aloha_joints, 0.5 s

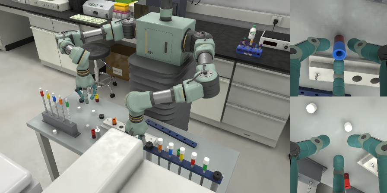R joints 80 48 -81 116 -134 116 109, 446 -223 100, 0 0 -100, -17 99 0, 32, tips 0 -24 146, 21 12 146, -20 12 146. L joints 89 28 -104 88 -117 91 -17, 542 143 43, 0 0 -100, 64 -77 0, 31, tips 0 24 147, 20 -11 146, -20 -11 146. Torso joints 337. Base. Camera 1181 557 831, -71 -42 -57, -51 86 1
[1.559, 0.485, -1.811, 1.531, -2.042, 1.580, -0.297, 0.22, 0.000, 0.024, 0.147, 0.020, -0.011, 0.146, -0.020, -0.011, 0.146, 1.396, 0.832, -1.410, 2.020, -2.343, 2.020, 1.902, 0.22, 0.000, -0.024, 0.146, 0.021, 0.012, 0.146, -0.020, 0.012, 0.146, 0.337, 0.000, 0.000, 0.000]

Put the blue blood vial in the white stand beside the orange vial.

[1.556, 0.484, -1.811, 1.531, -2.043, 1.577, -0.295, 0.15, 0.000, 0.019, 0.147, 0.016, -0.009, 0.146, -0.016, -0.009, 0.146, 1.396, 0.832, -1.410, 2.020, -2.343, 2.020, 1.902, 0.22, 0.000, -0.023, 0.146, 0.020, 0.011, 0.146, -0.020, 0.012, 0.146, 0.337, 0.000, 0.000, 0.000]
